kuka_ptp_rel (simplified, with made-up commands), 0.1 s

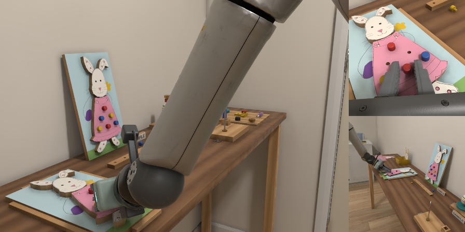R joints -58 43 -20 115 -88 44 153, 555 208 838, 76 -43 -48, -50 -87 -1, 20. Torso joints 449. Camera 160 632 1129, 50 -84 -23, -86 -51 -1

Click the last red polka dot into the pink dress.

GRIP(27.3)
